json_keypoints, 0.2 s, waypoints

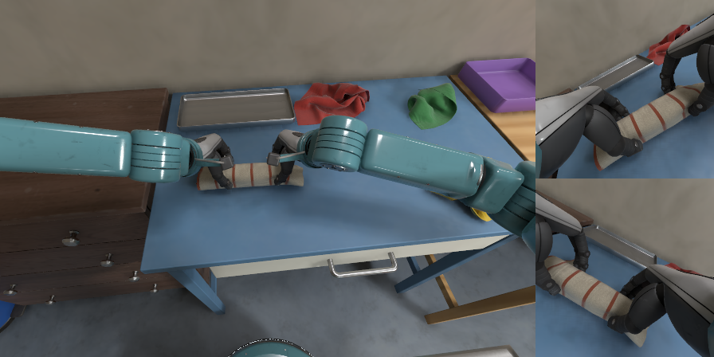R 523 -63 813, 0 31 -95, 100 -3 -1, 37, tips 15 16 124, 21 66 126, 5 69 126. L 526 47 813, -1 -31 -95, -100 2 0, 37, tips 15 -13 124, 21 -64 125, 4 -66 126. Base. Head -6 54. Camera 180 -7 1260, 58 -6 -81, -10 -99 0
{"right": {"points": [522.7, -100.0, 927.1, 494.5, -62.1, 813.2, 551.1, -63.6, 812.8], "thumb": [15.2, 15.8, 124.4], "index": [21.0, 66.3, 125.7], "middle": [4.6, 68.5, 126.1]}, "left": {"points": [526.6, 84.5, 927.2, 497.4, 47.4, 813.2, 554.5, 46.2, 813.3], "thumb": [15.2, -12.8, 124.4], "index": [21.3, -64.3, 125.3], "middle": [3.6, -65.7, 125.8]}, "base": [0.0, 0.0, 0.000], "head": [-0.100, 0.948]}

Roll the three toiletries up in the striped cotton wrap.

{"right": {"points": [522.1, -100.0, 937.0, 502.0, -62.5, 822.8, 544.1, -63.2, 822.9], "thumb": [16.0, 28.1, 122.7], "index": [20.8, 60.9, 124.4], "middle": [4.7, 63.8, 124.6]}, "left": {"points": [527.5, 83.3, 936.7, 506.0, 47.1, 822.4, 548.0, 46.3, 822.4], "thumb": [15.6, -23.4, 123.4], "index": [20.7, -58.5, 123.6], "middle": [3.7, -60.9, 123.9]}, "head": [-0.096, 0.948]}
